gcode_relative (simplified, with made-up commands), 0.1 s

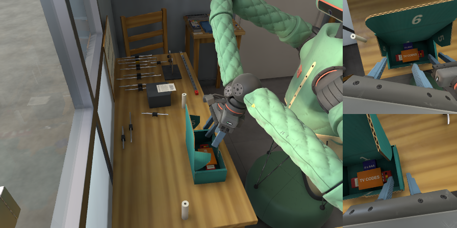R 556 323 843, 45 13 -88, 29 -96 0, 35. L 519 471 959, 32 7 -94, -10 -99 -11, 68. Camera 549 1138 1601, 15 -76 -64, -98 -17 -2

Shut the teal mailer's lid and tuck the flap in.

T1 G91 G1 X-5.2 Y-5.6 Z17.2 A1.5 B1.7 C-2.0 S35.1
T2 G91 G1 X7.5 Y-2.3 Z15.7 A1.2 B2.5 C-6.1 S68.3
